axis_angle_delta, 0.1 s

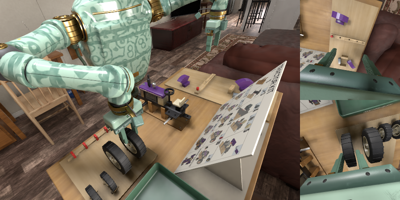R 516 -266 104, 0 0 -100, 17 -99 0, 36. L 435 301 226, 0 0 -100, -17 99 0, 81. Base. Camera 829 -388 498, -64 45 -61, 63 77 -9

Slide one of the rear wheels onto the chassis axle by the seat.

right position: 0.0 0.0 0.0; gripper: 0.0
left position: 0.0 0.0 0.0
base: 0.0 0.0 0.0
